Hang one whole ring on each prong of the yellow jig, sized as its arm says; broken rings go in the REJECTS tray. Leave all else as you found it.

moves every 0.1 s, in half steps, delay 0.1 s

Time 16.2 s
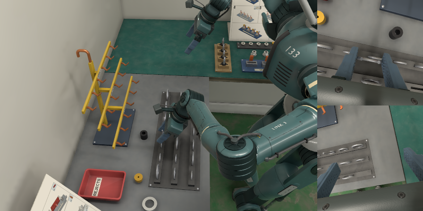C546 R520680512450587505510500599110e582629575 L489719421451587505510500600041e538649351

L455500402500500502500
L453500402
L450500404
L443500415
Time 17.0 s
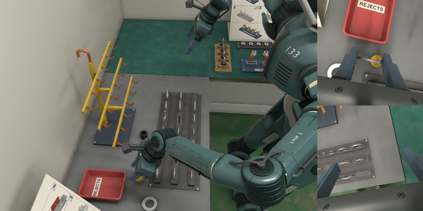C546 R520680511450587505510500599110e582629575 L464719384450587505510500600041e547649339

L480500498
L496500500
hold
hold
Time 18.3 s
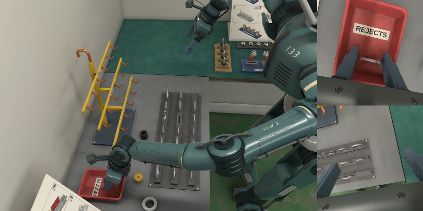C546 R520680512450587505510500599110e582629575 L444735386463593504510500600041e533662366

L500512500500500500507
hold
hold
R500502500500500500460 L500496498
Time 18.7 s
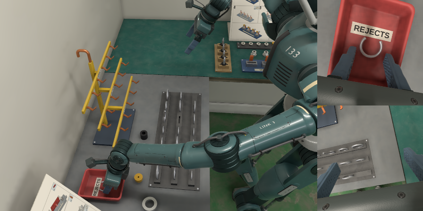C546 R520680511450587505510500599110e582629575 L444738386463593504510500600048e533663367

R500514496500500500460e496496498 L504482498
R499530490500500500460e487496494 L510460497
R500546484500500500460 L518434498500500502500
R500558480500500500460 L529418495502500504494
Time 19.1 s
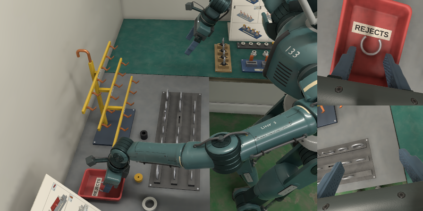C546 R520684510450586505510500599086e579629574 L445732385463593503509500600048e534657361

R500564480 L553424496501500506500
R500562478 L575440498501500506500e544442416
R500562478 L592470504502500504500e547460423
R498562480 L601496511502500504500e545478437
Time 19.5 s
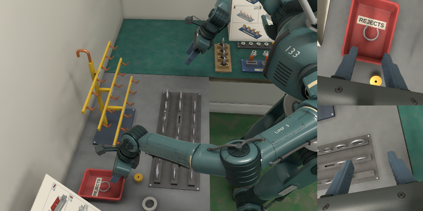C546 R520697506450587505510500599051e571632571 L457717385459591504509500600042e542646344

R498564480 L599514529500500504500e535496454
R500562478 L591516549502500504500e521502474
R500562478 L581518566502500504500
R500562478 L574520575502502504500
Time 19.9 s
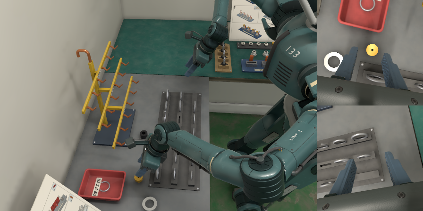C546 R520709502450587505510500599051e564636567 L475719391456590504509500600042e548646337

R500560480e464526476 L568518578502502504500
R500556482 L562516573502500504500
R500546484 L552514560502500504500
R499534488 L537510544501500506500
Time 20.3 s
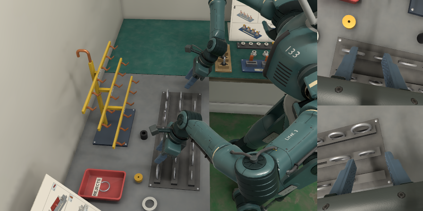C546 R520723497450587505510500599051e555643561 L491723408452588505510500600042e544649342

R501518494 L519504524
R500506498
hold
hold
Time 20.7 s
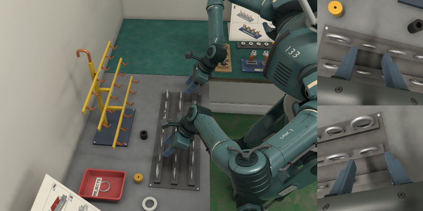C546 R520726496450587505510500599051e554645560 L495724413450587505510500600042e543651343

R482524498 L484532502
R464548498 L468562502
R462556498 L465570504
R472544499 L473552503
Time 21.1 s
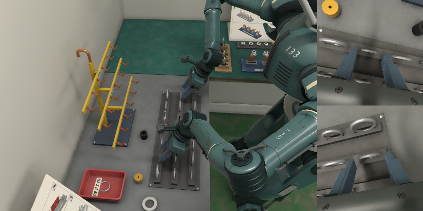C546 R515733496450587505510500599051e553648558 L490732413450587505509500600042e542654346

R486526500 L486530502
R492512501 L492516501
R496504502500502500500
L498504500
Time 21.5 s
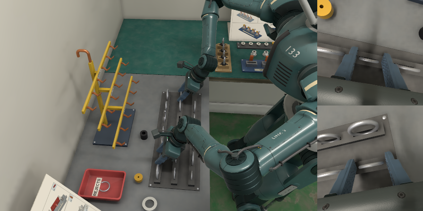C546 R512738496450587505510500599051e551651555 L487738413450587505509500600042e540658349

hold
R500500500500500500485 L498504500500500500485
hold
hold
